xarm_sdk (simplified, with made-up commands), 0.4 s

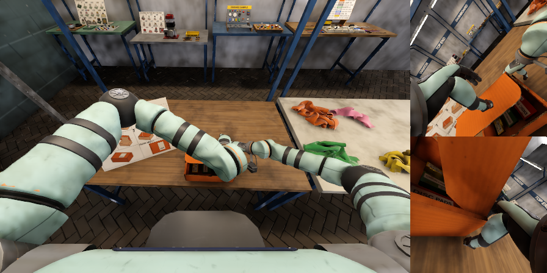R 479 -149 852, 15 19 -97, 61 75 24, 53, tips 13 7 104, 18 73 105, 3 72 105. L 368 -72 1048, 21 1 -98, -98 4 -21, 49, tips 13 -9 105, 18 -70 105, 3 -70 105. Base. Head 0 50. Camera 82 -3 1497, 62 0 -79, 0 -100 0
right.set_servo_cartesian([478.9, -149.5, 851.6, 165.9, -0.5, 141.2])
right.set_gripper_position(555)
right.move_thumb(12.8, 6.9, 104.4)
right.move_index(17.9, 72.6, 105.1)
right.move_middle(3.4, 71.6, 104.9)
left.set_servo_cartesian([367.8, -71.9, 1047.9, -167.9, 1.0, -92.1])
left.set_gripper_position(516)
left.move_thumb(12.6, -8.6, 104.6)
left.move_index(17.9, -70.0, 105.5)
left.move_middle(3.4, -70.2, 105.1)
base.move(0.0, 0.0, 0.0)
head.move(0.0, 50.5)

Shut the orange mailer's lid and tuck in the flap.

right.set_servo_cartesian([478.9, -148.7, 851.8, 166.0, -0.3, 141.3])
right.set_gripper_position(552)
right.move_thumb(12.8, 7.7, 104.4)
right.move_index(18.0, 71.2, 105.1)
right.move_middle(3.4, 71.8, 104.9)
left.set_servo_cartesian([370.2, -77.0, 1009.5, -163.9, 0.2, -91.7])
left.set_gripper_position(518)
left.move_thumb(12.9, -8.0, 104.5)
left.move_index(17.9, -70.2, 105.5)
left.move_middle(3.4, -70.4, 105.1)
base.move(0.0, -0.2, 0.0)
